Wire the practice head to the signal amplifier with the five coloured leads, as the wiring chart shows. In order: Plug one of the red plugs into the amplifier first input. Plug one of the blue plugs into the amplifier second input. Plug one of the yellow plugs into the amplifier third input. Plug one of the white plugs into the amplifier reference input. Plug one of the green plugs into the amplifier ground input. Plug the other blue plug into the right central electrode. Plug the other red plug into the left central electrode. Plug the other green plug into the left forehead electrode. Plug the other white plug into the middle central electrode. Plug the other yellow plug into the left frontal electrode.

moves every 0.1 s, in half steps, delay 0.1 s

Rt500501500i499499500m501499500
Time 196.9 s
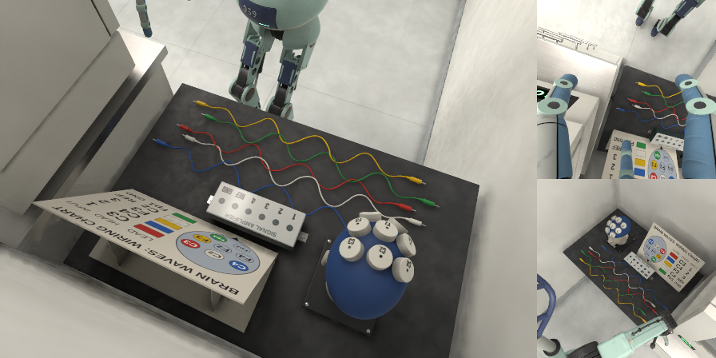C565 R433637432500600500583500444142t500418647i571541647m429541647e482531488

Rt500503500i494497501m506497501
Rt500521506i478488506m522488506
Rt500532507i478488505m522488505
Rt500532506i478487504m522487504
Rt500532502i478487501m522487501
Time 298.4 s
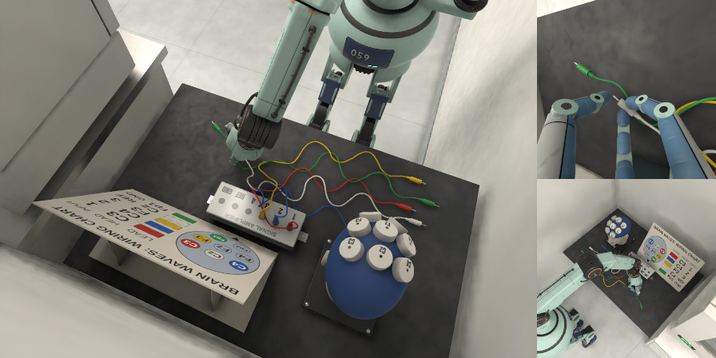C565 R479700372476591533553541426021t500467647i511501645m489501645e532581399

R472504539
R479502528
R489500517
R496500505
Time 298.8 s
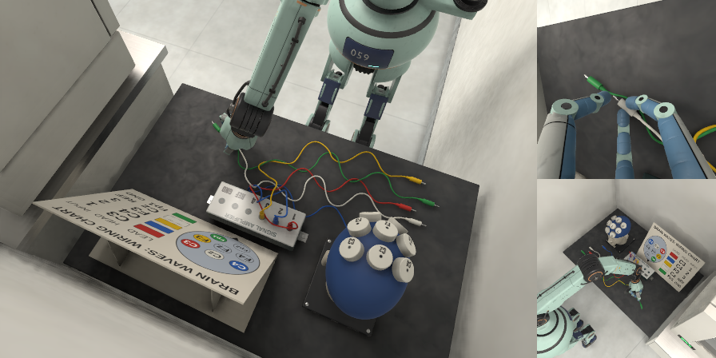C565 R474701380476591533554541426021t500467647i511501645m489501645e528579402

hold
hold
hold
R500504500
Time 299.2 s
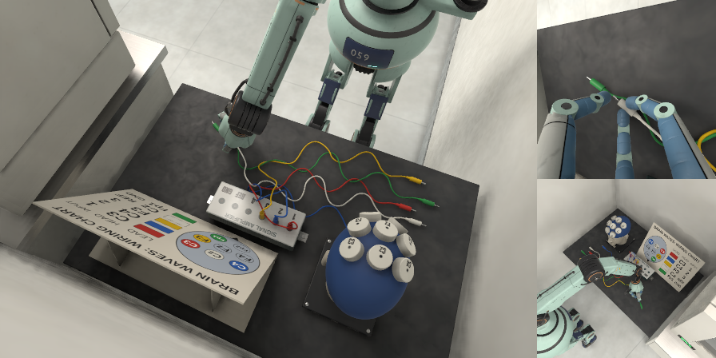C565 R473701380476591533554541426021t500467647i511501645m489501645e528579402

R500510500
R500512500
R500512500
R502512501
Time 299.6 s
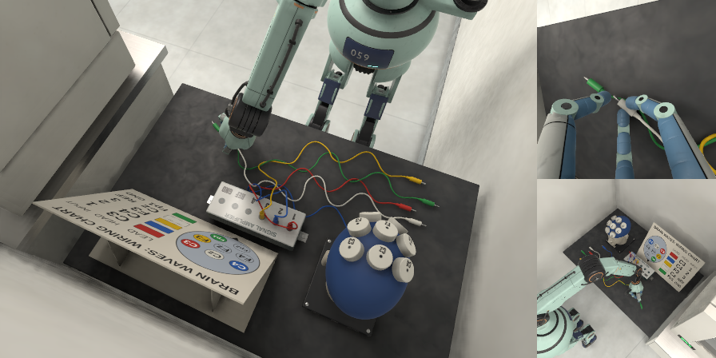C565 R473702380476591533554541426021t500467647i511501645m489501645e528580402

R502512501
R500508500
R500498500
R499496502
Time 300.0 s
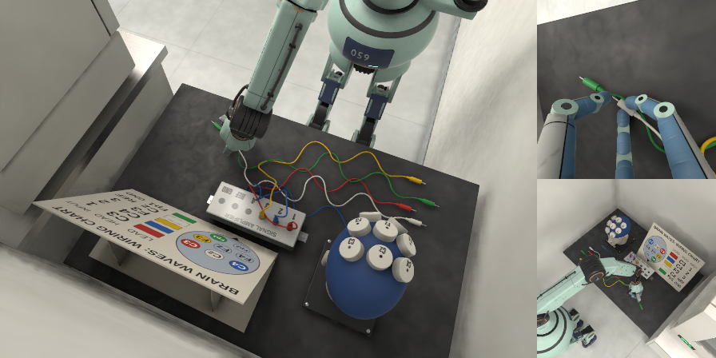C565 R474704380476591533554541426021t500467647i511500645m489500645e528582401

hold
hold
hold
hold
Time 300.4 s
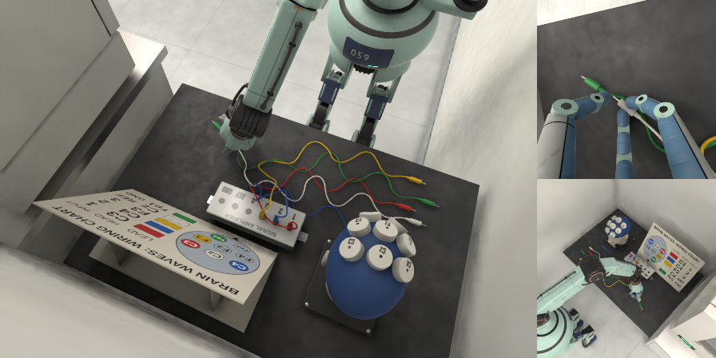C565 R473704380476591533554541426021t500467647i511501645m489501645e528581401

Rt500511500i500505502m500506502
Rt500512500
Rt500513500
Rt500501499i494501499m507500498
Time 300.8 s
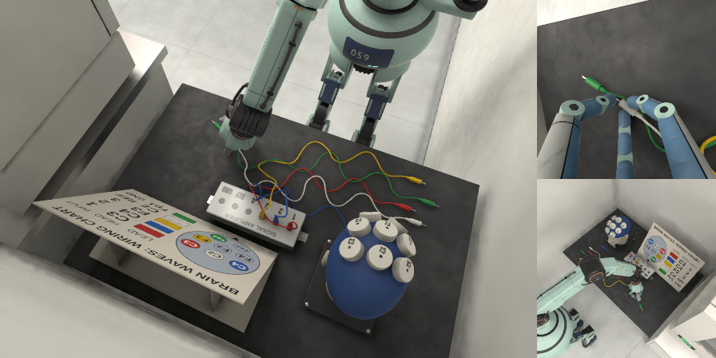C565 R473703380476591533554541426018t500475647i512502646m488503647e528581402

Rt500504500i504507500m497506500
Rt500503500i505508500m496506499
R503496499i506509499m495507499
R506478496i505507501m496506500
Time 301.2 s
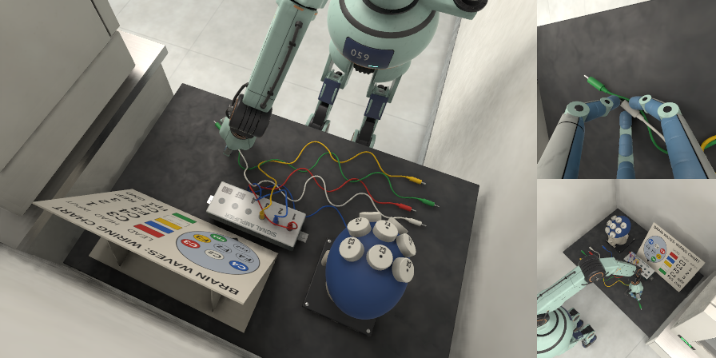C565 R473703380476591533554541426017t500481647i514507646m486507646e528581402

R513462494m498502501
R521452491i500499501m500499501
R521454489i498497500m501498500
R519462490
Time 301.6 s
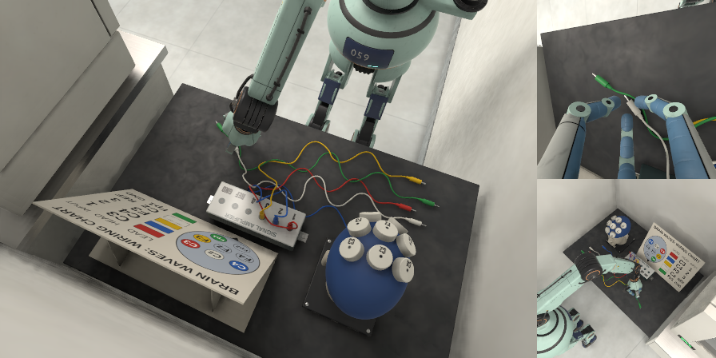C565 R477695379476591532554541426023t500482647i517511647m483510647e531576403

R514474492m501499500
hold
hold
R500500500
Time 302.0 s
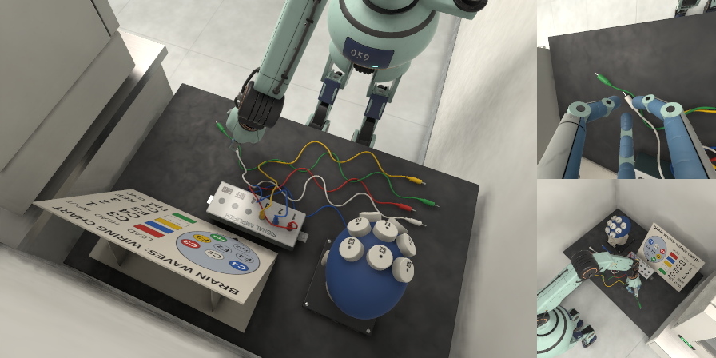C565 R479690378476591533554541426020t500482647i515509646m484509647e533571403

hold
R500500500500498500500
R501500496504500501500
R506498485509508504500
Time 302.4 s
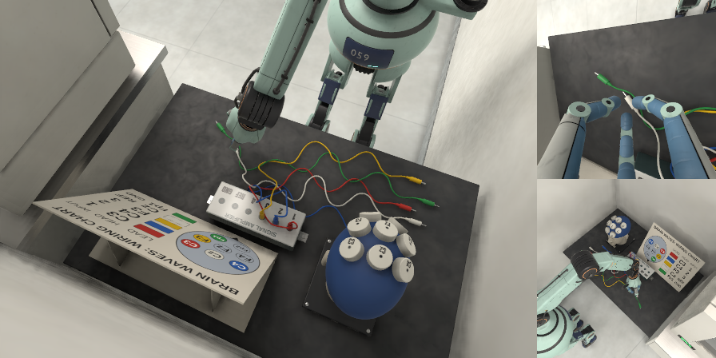C565 R479690378476591533554541427020t500482647i515509646m484509647e533571403

R509500471514514508500
R509504465520518510500
R509506465523520513500
R510508468523522513500
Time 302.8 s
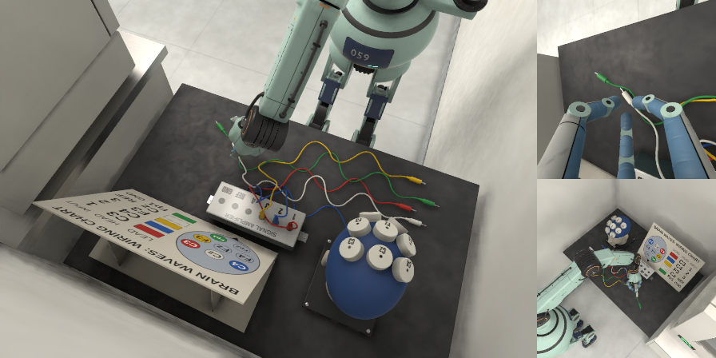C565 R481690372475585546543553427020t500482647i515509646m484509647e535579398

R510508469521520512500
R508510473516514508500
R508510479510510506500
hold
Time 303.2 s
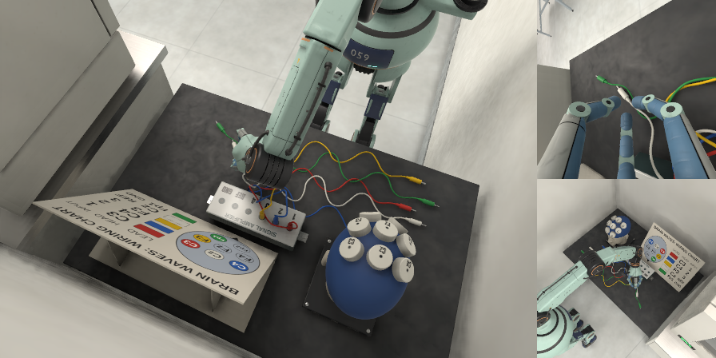C565 R483692366476576561530565430020t500482647i515509646m484509647e536595390

hold
hold
hold
R488508508502502501500
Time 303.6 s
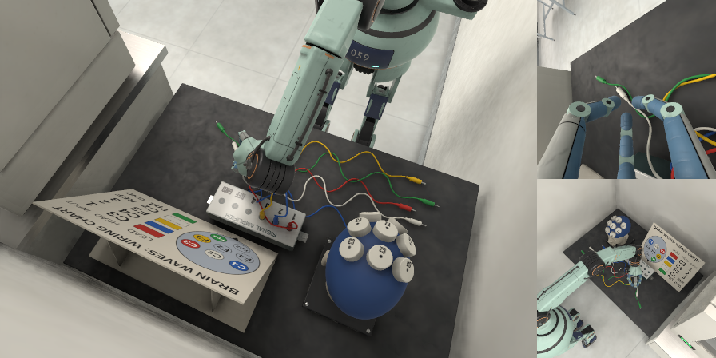C565 R483692365476575562528566431020t500482647i515509646m484509647e536598389

R476518517504502501500
R472526523503502503500
R476528523503502503500
R484530520
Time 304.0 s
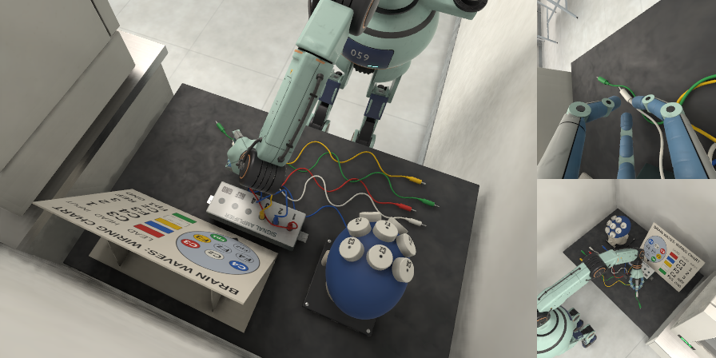C565 R479695369476573564526568432020t500482647i515509646m484509647e534602389

R491530512
R498526506
R500520500
hold
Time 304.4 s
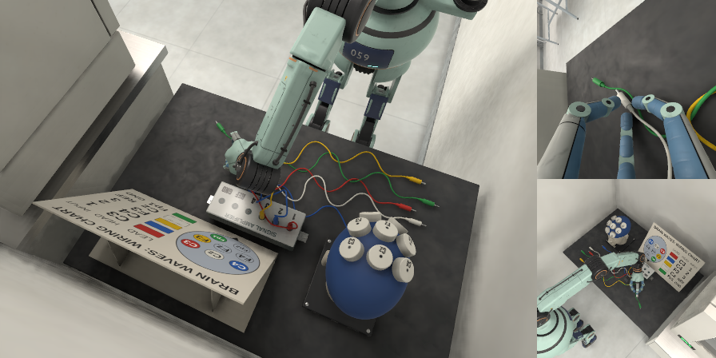C565 R477702372476573564525569432020t500482647i515509646m484509647e532606390

R500504500500502500500
hold
R500500500500500500500
R500500500i495498500m505498500
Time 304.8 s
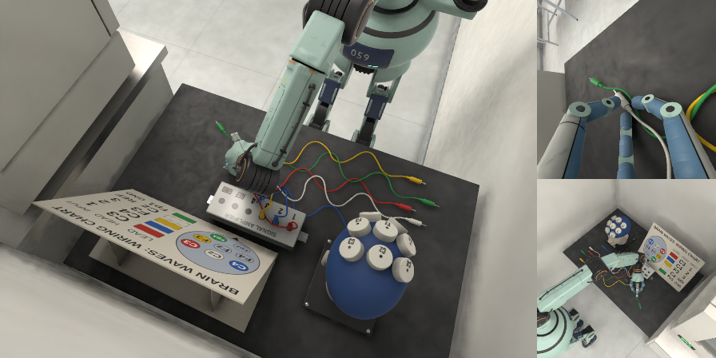C565 R477703371476573565525569432019t500482647i515508646m485508646e532608390

Ri485492494m515492494
Ri485492494m516492493
Ri486492493m514492492
Ri483493490m517493490
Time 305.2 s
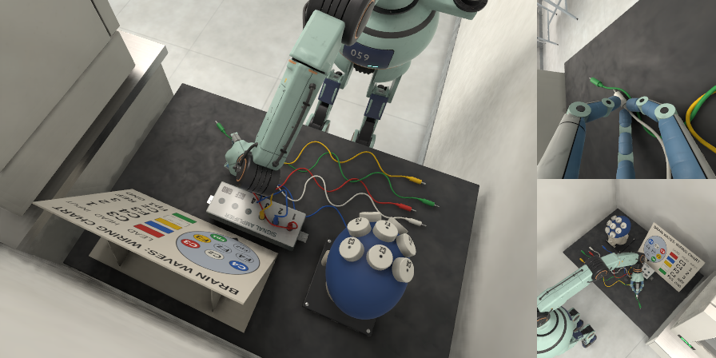C565 R477703371476573565525569432008t500482647i509503645m491503645e532608390

Rm518495490
Ri484497491
Rm517498491
hold
hold
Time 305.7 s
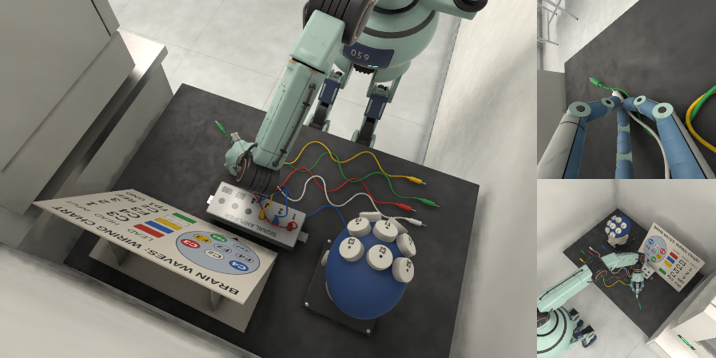C565 R477703371476573565525569432007t500482647i508500644m492500644e532607390

R502480507
R503458510498500499500
R503440499488498493500
R501432485473496486500
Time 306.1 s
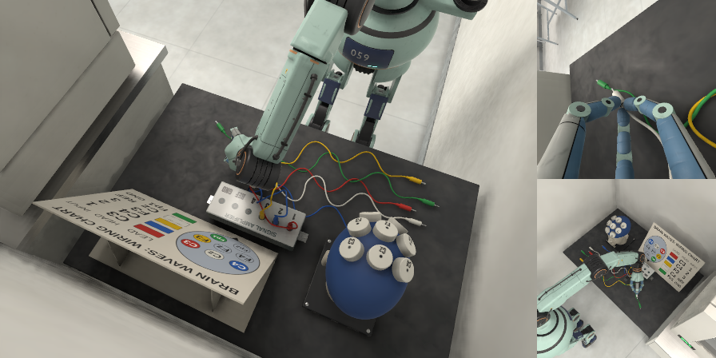C565 R477697372476574563526567431007t500482647i508500644m492500644e532602390

R500432468459496478500
R496438454449494472500
R496448449446494469500
R496456449444494468500
